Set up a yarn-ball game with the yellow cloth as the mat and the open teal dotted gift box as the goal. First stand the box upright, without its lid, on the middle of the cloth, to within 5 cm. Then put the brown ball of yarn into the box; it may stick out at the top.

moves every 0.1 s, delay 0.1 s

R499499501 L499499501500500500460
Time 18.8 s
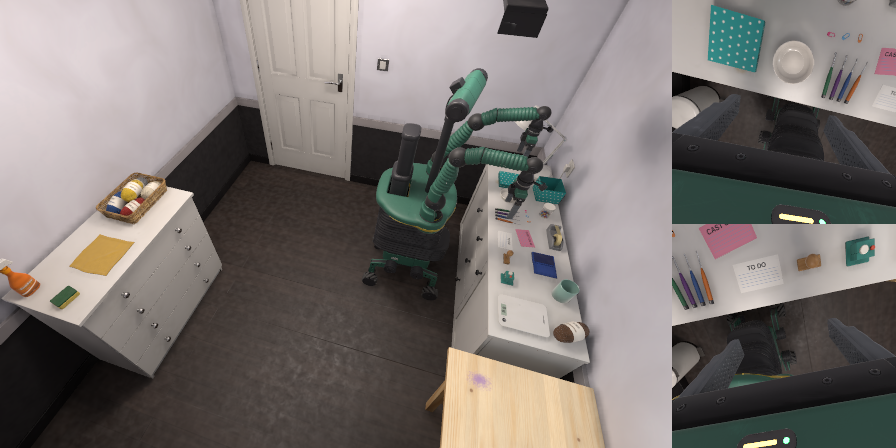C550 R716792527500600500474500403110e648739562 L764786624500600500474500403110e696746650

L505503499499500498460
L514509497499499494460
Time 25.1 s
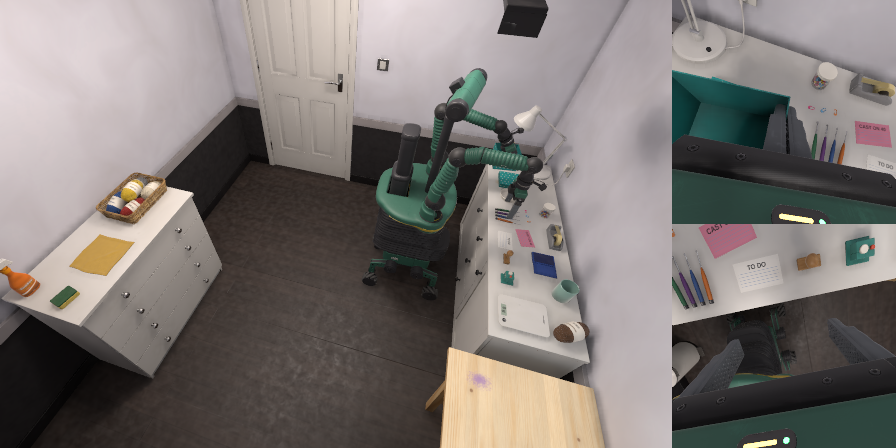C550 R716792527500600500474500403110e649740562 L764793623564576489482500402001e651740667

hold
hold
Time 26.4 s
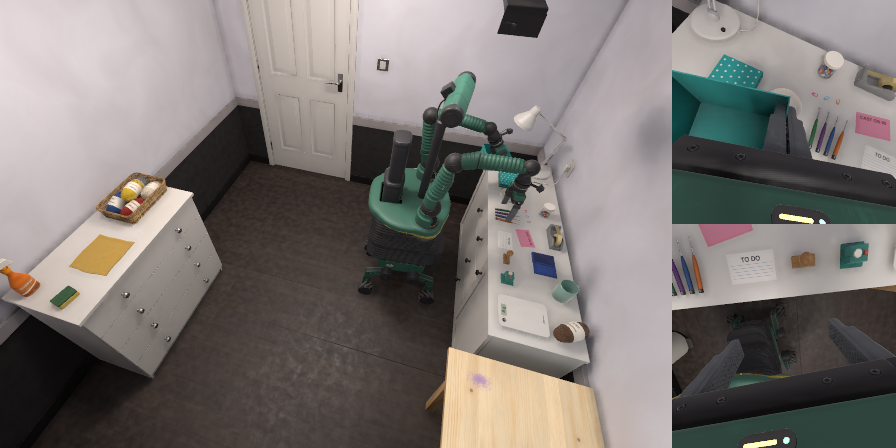C550 R710792521500600500486500401110e638740546 L745794622564576497496499400001e627740651

L498498498501500500500 B471451543
L498498498 B468447546
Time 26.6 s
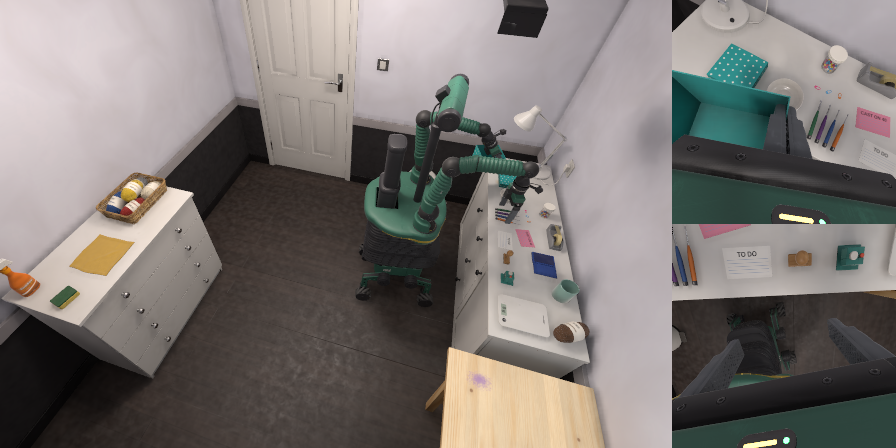C550 R707792517500600500493500400110e634740538 L735794621565576501502500400001e616740642

B467444548
B466442550
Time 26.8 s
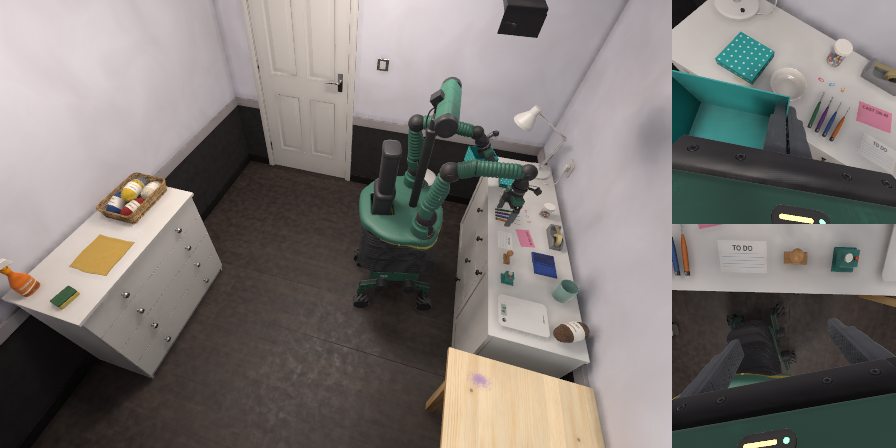C550 R704792512500600500500500400110e630740527 L724794618564576506510500400001e604740630

B465441551
B465440552
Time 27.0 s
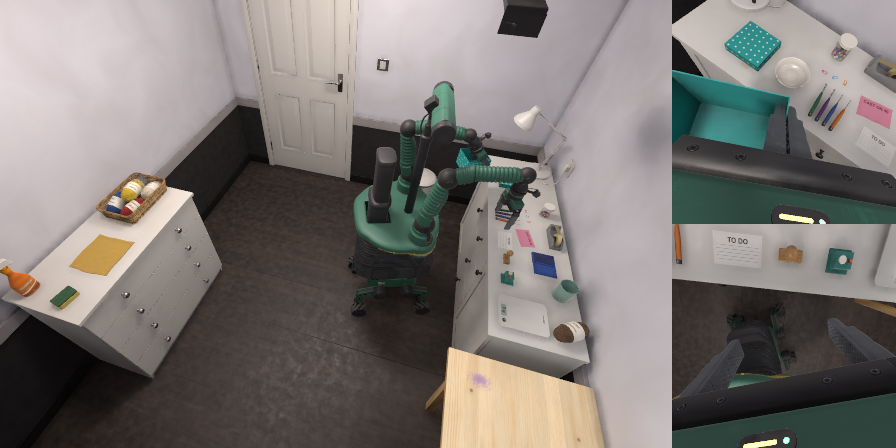C550 R701792507500600500508500400110e626740516 L713793614564576512518500402001e592740616

B465440552
B465441551
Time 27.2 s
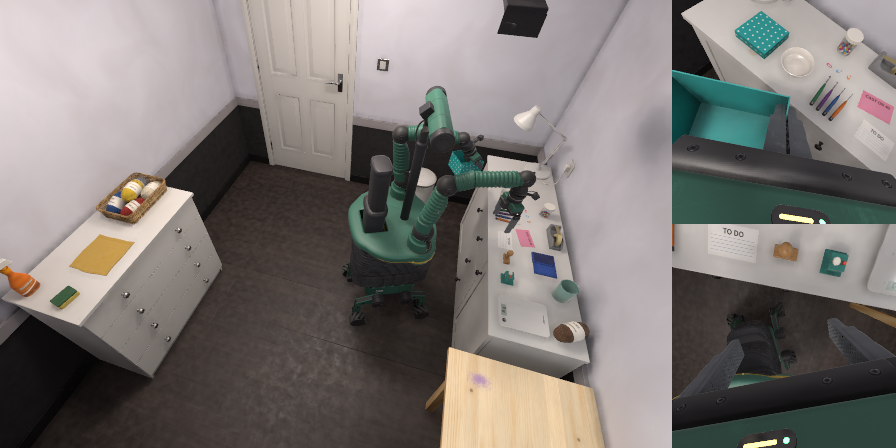C550 R699792502500600500517500401110e623740505 L701793609562576517526500403001e581740602

B466443550
B467445548
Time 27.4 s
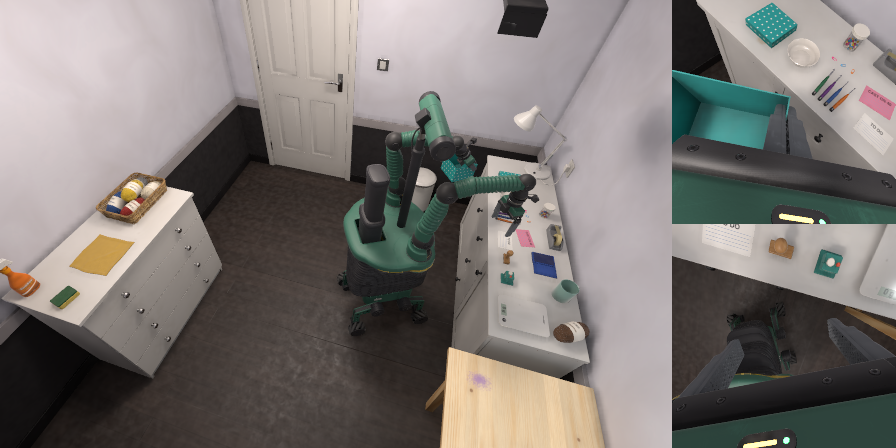C550 R697792496500600500524500403110e621740494 L691793603561576522533500406001e571740587

B469447546
B471451543
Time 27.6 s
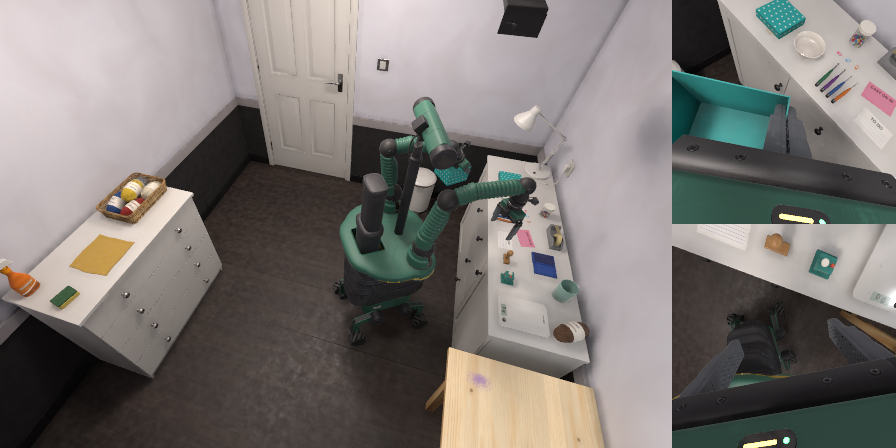C550 R695792491500600500531500405110e620740483 L682793598559576526540500408001e564740572

B473455539
B475460535
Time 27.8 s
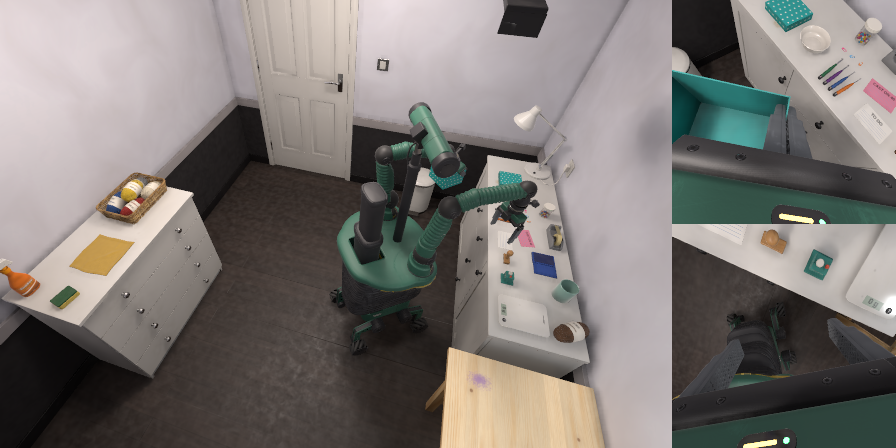C550 R695792486500600500537500407110e619740474 L674793592557576530546500411001e558740560

B478465531
B482470526
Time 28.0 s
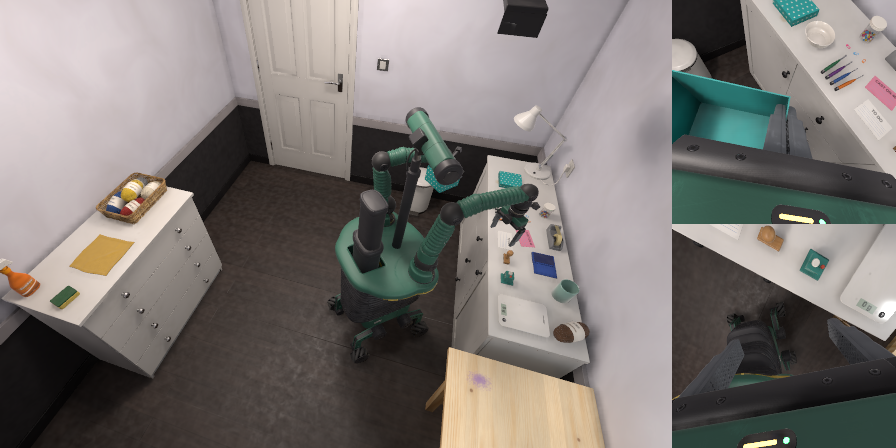C550 R694792483500600500542500409110e620740467 L668793587556576533550500413001e554740549

B485475521
B489482516
